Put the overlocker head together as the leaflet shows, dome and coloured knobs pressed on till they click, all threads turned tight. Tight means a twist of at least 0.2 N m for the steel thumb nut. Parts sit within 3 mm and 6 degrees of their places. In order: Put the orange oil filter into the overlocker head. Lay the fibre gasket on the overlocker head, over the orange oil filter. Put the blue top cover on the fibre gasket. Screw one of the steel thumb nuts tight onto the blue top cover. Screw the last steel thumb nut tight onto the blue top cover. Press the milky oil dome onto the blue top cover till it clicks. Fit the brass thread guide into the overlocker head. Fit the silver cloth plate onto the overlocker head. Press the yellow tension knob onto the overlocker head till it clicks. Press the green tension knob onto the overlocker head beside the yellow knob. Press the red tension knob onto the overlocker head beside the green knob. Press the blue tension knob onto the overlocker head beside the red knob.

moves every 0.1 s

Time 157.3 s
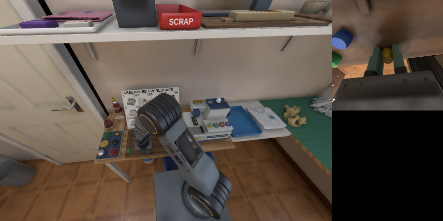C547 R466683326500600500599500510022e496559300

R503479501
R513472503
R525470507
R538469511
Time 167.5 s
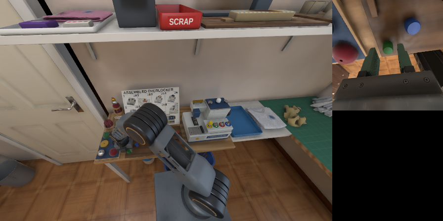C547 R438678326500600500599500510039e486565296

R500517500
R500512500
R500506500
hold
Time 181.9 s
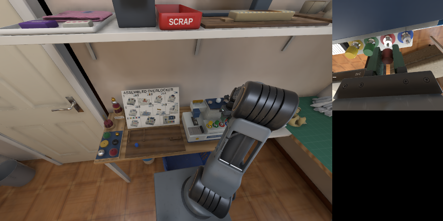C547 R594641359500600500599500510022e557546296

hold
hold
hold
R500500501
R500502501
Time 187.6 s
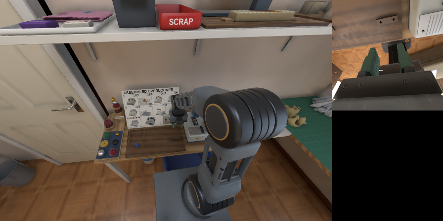C547 R513639346501600500599499510040e533538281

R436517491
R437518491
R438519490
R438521491
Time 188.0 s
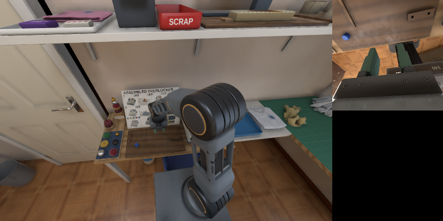C547 R487647342501600500600499510040e523541288

R439523491
R440525491
R442528491
R445531492
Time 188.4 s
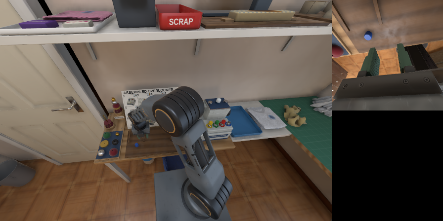C547 R462658338501600500600499510040e508549295

R454532493
R465531495
R480527497
R491522499
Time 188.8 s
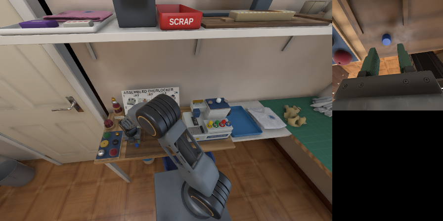C547 R449670336501600500600499510040e495558299

R498513500
hold
hold
hold
R500509501500499501500
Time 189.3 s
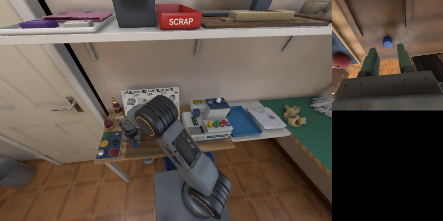C547 R449672336500600500600500510040e494560300

R500518500
R500523500
R500521500
R500517500
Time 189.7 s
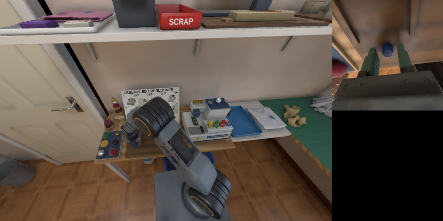C547 R449681336500600500599500511040e491565303

R500512500
hold
hold
R500500500501500500461
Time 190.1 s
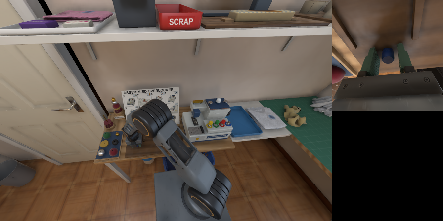C547 R449684336500600500599500511040e489567304

hold
R500500500500500500500
hold
hold
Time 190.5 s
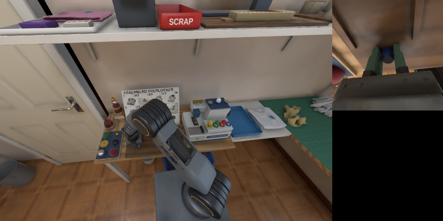C547 R449684336500600500599500511024e489567304

hold
hold
hold
R501491500
R504482500
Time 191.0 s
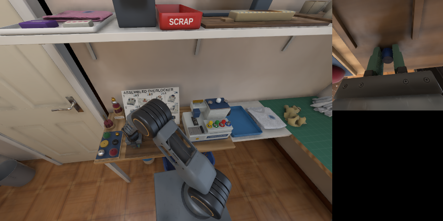C547 R449682336500600500599500511023e490566303

R514477502
R527477504
R540475507
R550472508
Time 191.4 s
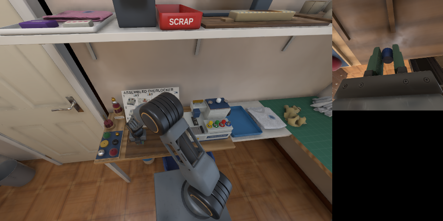C547 R460672338499600500599501511023e499557301

R556472508
R558473509
R559474509
R559475509
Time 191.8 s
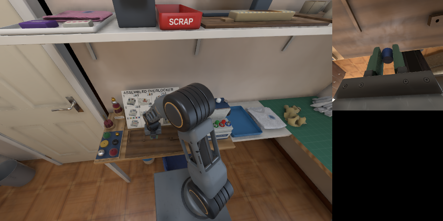C547 R484661342499600500599501511023e516546296

R560476509
R560478509
R560479509
R561480510
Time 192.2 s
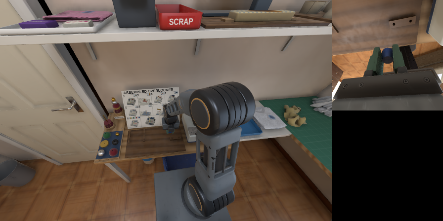C547 R509651345499600500599501511023e529541289

R561481510
R561481510
R562482510
R563483510
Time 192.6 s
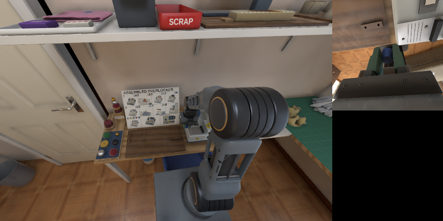C547 R535643349499600501599501511023e537539284

R563485510499500498500
R563487510
R564488510
R565489510
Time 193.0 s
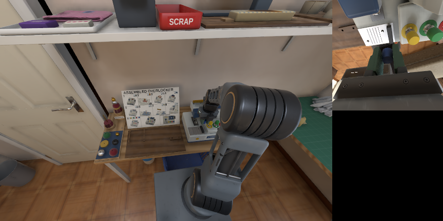C547 R562637353500600500599500511023e543540286

R564492510
R564494510
R562498510
R558502510
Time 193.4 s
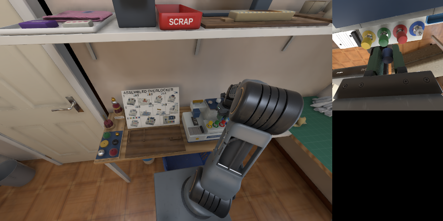C547 R589634357500600500599500511023e553543292

R548507508
R536512506
R521516504
R509517502
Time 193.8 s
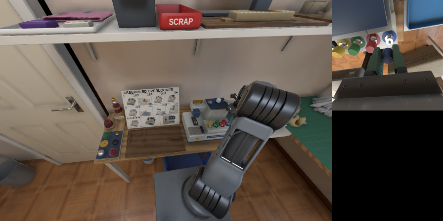C547 R604639360500600500599500511023e562549299

R502511501
hold
hold
hold
R500501501
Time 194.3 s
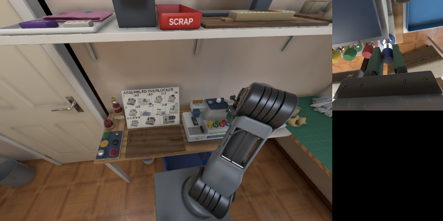C547 R605641360500600500599500511023e563550300

R500502501
R500503501
R500504501
R500506500
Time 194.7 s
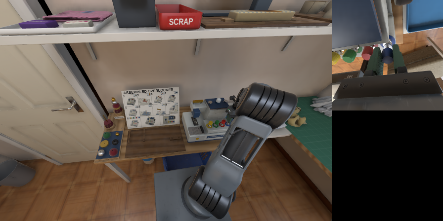C547 R605643360500600500599500511023e563550300

R500506500
R500506500
R500505500
R500506500
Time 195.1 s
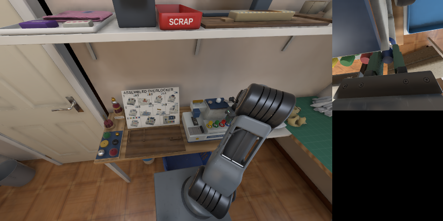C547 R605645360500600500599500511023e564551301

R500506500
R500506500
R500507500
R500509500
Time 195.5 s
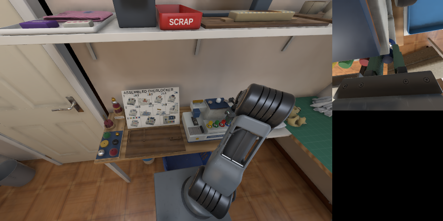C547 R605646361501600501599499511023e564551302

R500511500
R500513501
R500516501
R501501502500500500500
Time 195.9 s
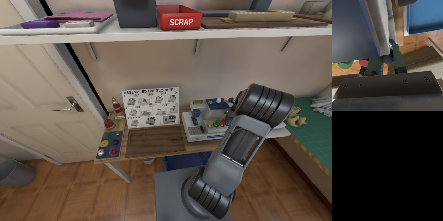C547 R605647361501600501599499511023e565551303

R500500501
R500500501500500500500
hold
hold
hold
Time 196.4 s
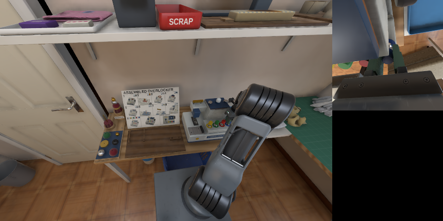C547 R605647360500600501599500510023e564551302

R500499501
R500498501
hold
hold
R500500500
hold
hold
hold
R500500500500500500511
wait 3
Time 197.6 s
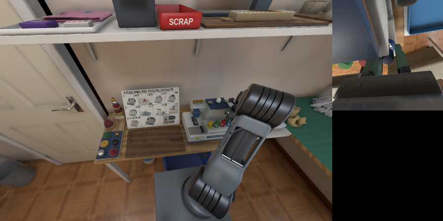C547 R605647360500600501599500510034e564551301

hold
hold
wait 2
R500488500
R500475500
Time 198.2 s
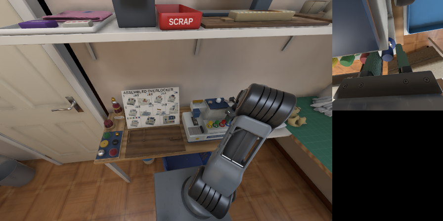C547 R605643360500600501599500511034e563551301

R498467496
R497464491499500500500
R495463482
R492463475500500500526
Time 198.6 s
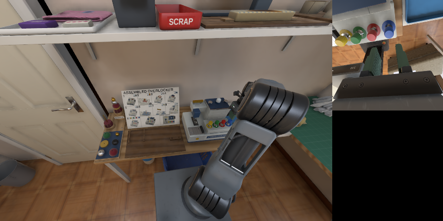C547 R603628355500600500599500511034e558545293

R491467470
R491472470
R493480476
R494487483
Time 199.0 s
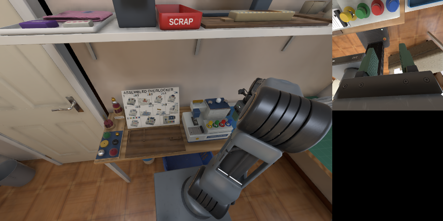C547 R600617344500600501599499511051e551539281

R497494491
hold
hold
hold
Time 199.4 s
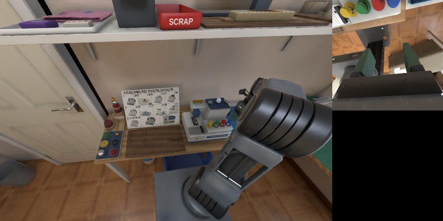C547 R599616342500600501599500511060e549539279

hold
hold
hold
hold
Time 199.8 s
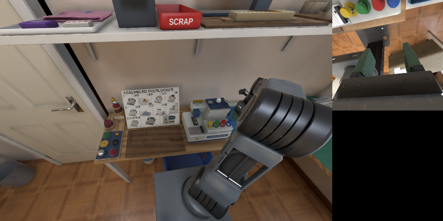C547 R599616342500600500599500511060e549539279

hold
hold
hold
hold
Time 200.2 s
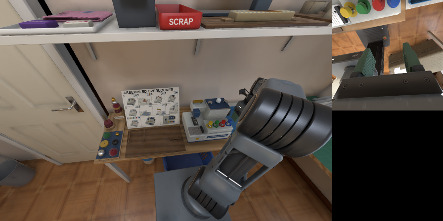C547 R599616342500600500599500511060e549539279

done
